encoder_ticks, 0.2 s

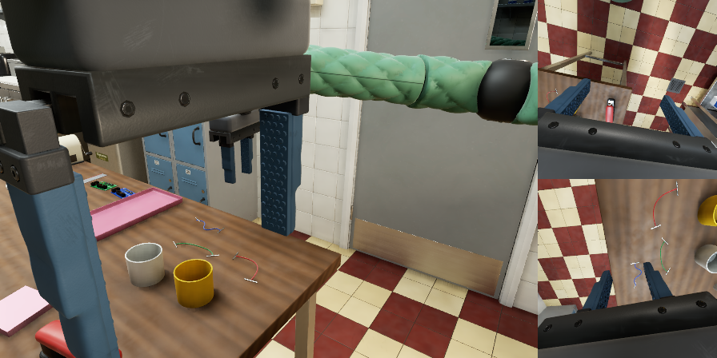R joints 88 33 -81 75 87 -97 33, 947 -205 959, -1 0 -100, -14 99 0, 50. L joints 86 48 -60 123 102 -114 76, 611 194 1109, 0 0 -100, 0 100 0, 110. Torso joints 576. Camera 495 298 1210, 56 -74 -37, -80 -60 -1
3053,2426,1122,2904,3034,943,2429,50,3023,2597,1362,3442,3208,753,2912,110,576

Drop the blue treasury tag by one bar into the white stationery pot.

3024,2391,1116,2845,3006,978,2392,50,3023,2597,1363,3443,3208,754,2913,110,576
